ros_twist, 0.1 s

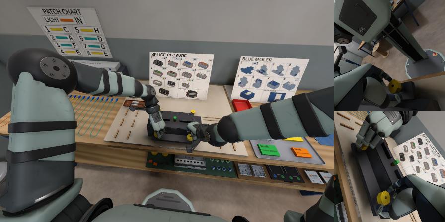R 398 -78 104, -1 -1 -100, 92 39 -1, 20, tips 13 16 104, 12 62 105, 6 36 62, -9 34 55. L 402 83 103, 1 0 -100, 83 56 0, 20, tips 12 -17 104, 13 -62 105, 6 -37 62, -8 -34 56. Base. Head 6 49. Camera 132 8 584, 65 7 -75, 10 -99 0

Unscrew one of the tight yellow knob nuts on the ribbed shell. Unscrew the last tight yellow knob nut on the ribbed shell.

right_twist: {linear: {x: 0.005, y: 0.008, z: 0.003}, angular: {x: -0.02, y: -0.09, z: -1.36}}
right_gripper: {position: 0.021}
right_thumb: {thumb_x: 0.000, thumb_y: 0.000, thumb_z: 0.000}
right_index: {index_x: 0.000, index_y: 0.000, index_z: 0.000}
right_middle: {middle_x: 0.000, middle_y: 0.000, middle_z: 0.000}
right_ring: {ring_x: 0.000, ring_y: 0.000, ring_z: 0.000}
left_twist: {linear: {x: -0.005, y: 0.006, z: -0.002}, angular: {x: 0.03, y: -0.01, z: -1.37}}
left_gripper: {position: 0.021}
left_thumb: {thumb_x: 0.000, thumb_y: 0.000, thumb_z: 0.000}
left_index: {index_x: 0.000, index_y: 0.000, index_z: 0.000}
left_middle: {middle_x: 0.000, middle_y: 0.000, middle_z: 0.000}
left_ring: {ring_x: 0.000, ring_y: 0.000, ring_z: 0.000}
cmd_vel: {linear: {x: 0.000, y: 0.000}, angular: {z: 0.00}}
head: {pan: 0.00, tilt: 0.00}
